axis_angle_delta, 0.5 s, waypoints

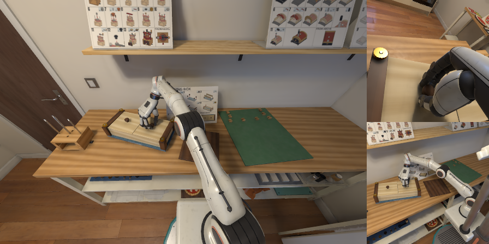R 626 375 1000, 0 -4 -100, -70 71 -3, 19, tips 21 46 176, 34 82 177, 9 90 177, -14 61 79, -31 60 72. Base. Head 0 44. Camera 25 159 1615, 72 0 -70, 0 -100 0

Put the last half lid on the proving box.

position: 0.0 -0.1 -0.1; rotation: -0.99 -0.08 0.11 0.3; gripper: 2.8; thumb: 0.0 -0.6 0.0; index: 0.0 0.7 0.0; middle: 0.0 0.6 0.0; ring: 0.0 0.0 0.1; little: 0.1 -0.1 0.1
base: 0.0 0.0 0.0
